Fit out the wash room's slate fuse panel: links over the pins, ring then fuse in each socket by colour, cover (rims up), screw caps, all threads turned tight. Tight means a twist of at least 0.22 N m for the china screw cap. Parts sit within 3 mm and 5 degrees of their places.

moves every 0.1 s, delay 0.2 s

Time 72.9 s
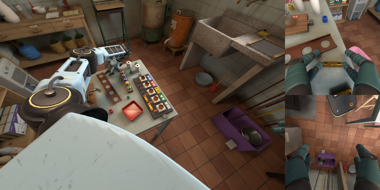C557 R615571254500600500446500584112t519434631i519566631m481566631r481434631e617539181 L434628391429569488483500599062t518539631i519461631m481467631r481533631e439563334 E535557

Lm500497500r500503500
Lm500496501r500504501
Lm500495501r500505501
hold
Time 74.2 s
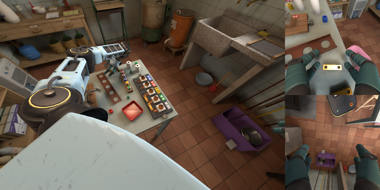C557 R615571254500600500446500584112t519434631i519566631m481566631r481434631e617539181 L434625391433573489483500599064t518540631i519460631m481459631r481540631e434561333 E535557

L499489498501500495500
L499493499501500497500
hold
L500498499
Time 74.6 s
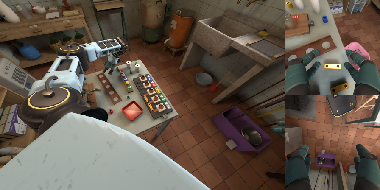C557 R615571254500600500446500584112t519434631i519566631m481566631r481434631e617539181 L434621391438578490483500599064t518540631i519460631m481460631r481540631e430559332 E535557

hold
hold
L500499498500506497500t500494500i500506500m500506500r500494500
L500500498500513494500t500488500i500512500m500512500r500488500
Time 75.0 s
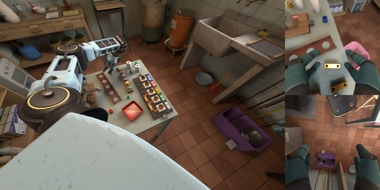C557 R615571254500600500446500584112t519434631i519566631m481566631r481434631e617539181 L434620391439579490483500599064t518540631i519460631m481460631r481540631e430558332 E535557

L501500498500526489500t500488500i500512500m500512500r500488500
L501501498499537484500t500488500i500512500m500512500r500488500
L502501498495549479500t500489500i500512500m500512500r500488500
L502501498491557476500t500491497i500514496m500514496r500486496
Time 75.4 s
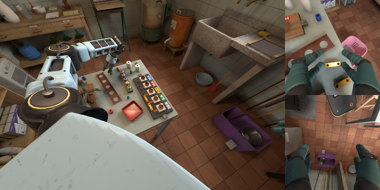C557 R615571254500600500446500584112t519434631i519566631m481566631r481434631e617539181 L434621391451587508517501598035t518525631i519474631m481473632r481526631e420556328 E535557

L503500498486562476500t500496500i500505500m500505500r500496500
L503500500483563478500t500491497i500512496m500512496r500488496
L503501501482559483500t500483493i500524489m500525489r500476489
L503501502483552487500t500497499i500506498m500506498r500494498
